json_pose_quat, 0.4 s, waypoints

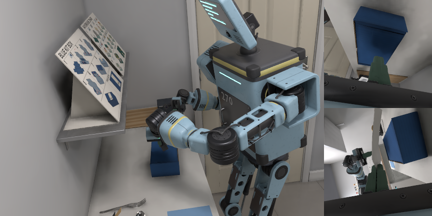R 284 -277 1020, 62 77 -13, -10 -9 -99, 0. L 424 -53 1028, -15 -49 -86, 94 -34 3, 0. Base. Camera 736 1066 1759, -26 -86 -43, -94 34 -11
{"right": {"position": [0.284, -0.277, 1.020], "rotation": [0.625, -0.706, 0.258, -0.210], "gripper": 0.000}, "left": {"position": [0.424, -0.053, 1.028], "rotation": [0.166, 0.792, 0.549, -0.210], "gripper": 0.000}, "base": [0.000, 0.000, 0.000]}

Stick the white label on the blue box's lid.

{"right": {"position": [0.311, -0.201, 1.010], "rotation": [0.627, -0.756, 0.145, -0.123]}, "left": {"rotation": [0.166, 0.792, 0.549, -0.211]}, "base": [0.000, -0.001, 0.000]}
